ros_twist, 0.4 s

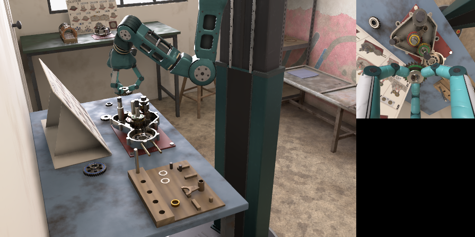R 259 -253 988, 1 0 -100, 7 100 0, 27, tips 0 -23 135, 19 11 135, -19 11 135. Base. Camera 933 766 1451, -61 -67 -43, -73 68 -3

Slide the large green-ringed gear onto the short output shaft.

twist: {linear: {x: -0.104, y: -0.061, z: -0.089}, angular: {x: 0.00, y: 0.00, z: -0.26}}
gripper: {position: 0.013}
thumb: {thumb_x: 0.000, thumb_y: 0.000, thumb_z: 0.000}
index: {index_x: 0.004, index_y: -0.002, index_z: 0.000}
middle: {middle_x: -0.003, middle_y: -0.002, middle_z: 0.002}
cmd_vel: {linear: {x: 0.000, y: 0.000}, angular: {z: 0.000}}
